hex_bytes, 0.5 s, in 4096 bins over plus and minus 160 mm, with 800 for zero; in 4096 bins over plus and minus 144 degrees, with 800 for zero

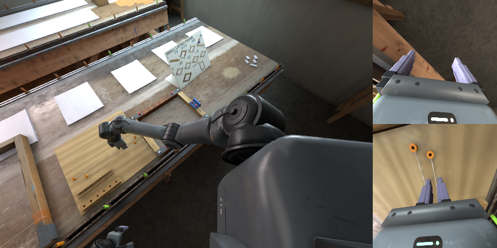R -385 815 311, 0 100 0, 66 0 -75, 16. L -316 870 -157, 0 100 0, -12 0 -99, 94. Base. Head -83 60. Camera 1654, 0 87 50, 100 0 0

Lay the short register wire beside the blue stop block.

7FE8079AD800800800D54800800800800800800000800800800800800
